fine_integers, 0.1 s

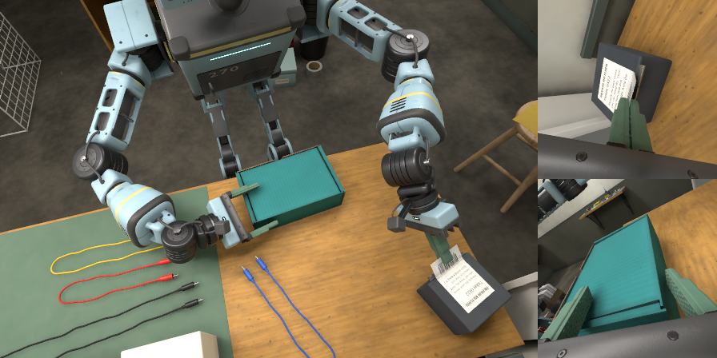R 568 -78 72, -21 94 -25, 95 13 -29, 91. L 819 233 98, 75 19 -63, -61 -16 -77, 0. Base. Camera 892 -125 763, -49 11 -87, 32 94 -7
56822,-7833,7156,-13915,-12776,-7303,9094,81894,23325,9821,-18573,14484,-6907,7,0,0,0

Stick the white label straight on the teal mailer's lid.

56798,-7835,5909,-14051,-13163,-7367,9024,82396,23383,12541,-18645,14568,-6791,8,-19,17,6
